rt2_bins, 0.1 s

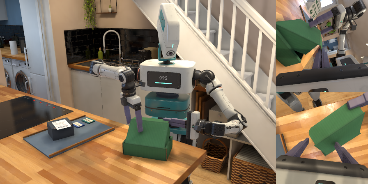R 479 -63 1055, -9 9 -99, 66 75 0, 107. L 420 85 1073, -21 -98 -5, -19 -1 98, 2. Base. Camera 1602 373 1608, -90 -33 -30, -34 94 -2

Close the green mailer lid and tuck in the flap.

0 125 130 126 129 127 110 28 130 128 122 129 90 128 254 128 128 128
